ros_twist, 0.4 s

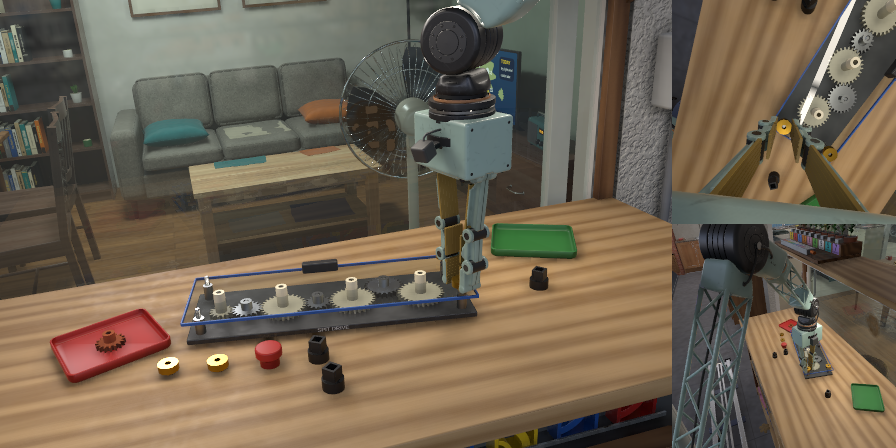R 557 440 73, 0 0 -100, 97 23 0, 26. Base. Camera -226 816 495, 91 -22 -36, -26 -96 -7

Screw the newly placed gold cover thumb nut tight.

twist: {linear: {x: 0.000, y: 0.000, z: 0.000}, angular: {x: 0.00, y: 0.00, z: -0.70}}
gripper: {position: 0.000}
cmd_vel: {linear: {x: 0.000, y: 0.000}, angular: {z: 0.000}}
